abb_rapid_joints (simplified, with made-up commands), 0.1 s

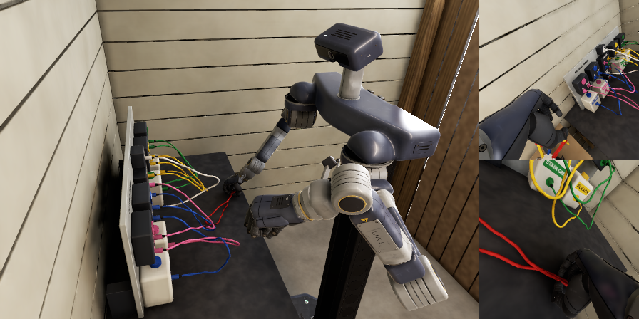R joints 107 65 -146 92 -11 -37 107, 281 -463 -2, 0 0 -100, 74 -67 0, 1, tips 17 34 106, 19 57 108, 6 45 64, -10 42 57, -22 41 52. L joints 81 76 -39 100 103 -95 -5, 407 342 511, 12 -25 -96, -88 43 -22, 12, tips 15 -28 124, 16 -66 125, 6 -44 75, -10 -40 66, -21 -39 59. Torso joints 730. Base. Camera 598 864 1014, -22 -83 -51, -97 24 2
T_ROB_R: MoveAbsJ [106.6,65.5,-146.4,91.6,-10.6,-36.8,107.3], v10, fine, tool0;
T_ROB_R: g_MoveTo 1.5;
T_ROB_R: Set_thumb [17.1,34.4,106.4];
T_ROB_R: Set_index [18.6,57.1,108.2];
T_ROB_R: Set_middle [6.4,44.7,64.4];
T_ROB_R: Set_ring [-9.9,42.4,57.3];
T_ROB_R: Set_little [-21.8,41.3,52.1];
T_ROB_L: MoveAbsJ [81.4,76.4,-38.6,99.6,102.8,-95.1,-5.1], v10, fine, tool0;
T_ROB_L: g_MoveTo 12.4;
T_ROB_L: Set_thumb [14.5,-27.6,124.2];
T_ROB_L: Set_index [15.5,-66.1,125.3];
T_ROB_L: Set_middle [6.4,-43.9,74.8];
T_ROB_L: Set_ring [-9.9,-39.9,66.1];
T_ROB_L: Set_little [-21.3,-39.3,59.4];
Set_torso [729.9];
Set_base [0.0,0.0,0.0];

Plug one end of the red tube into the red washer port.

T_ROB_R: MoveAbsJ [106.3,68.5,-145.6,86.7,-9.8,-29.1,107.7], v300, fine, tool0;
T_ROB_R: g_MoveTo 0.4;
T_ROB_R: Set_thumb [17.8,38.6,104.9];
T_ROB_R: Set_index [19.3,52.8,106.2];
T_ROB_R: Set_ring [-10.0,42.6,57.3];
T_ROB_R: Set_little [-21.5,41.3,52.0];
T_ROB_L: MoveAbsJ [81.5,76.3,-38.6,99.7,102.7,-95.1,-5.2], v10, fine, tool0;
T_ROB_L: g_MoveTo 12.3;
T_ROB_L: Set_thumb [14.7,-28.0,124.2];
T_ROB_L: Set_index [15.4,-66.1,125.3];
T_ROB_L: Set_middle [6.3,-43.9,74.7];
T_ROB_L: Set_ring [-10.0,-39.9,65.5];
T_ROB_L: Set_little [-20.7,-39.3,58.6];
Set_base [0.1,0.0,0.0];
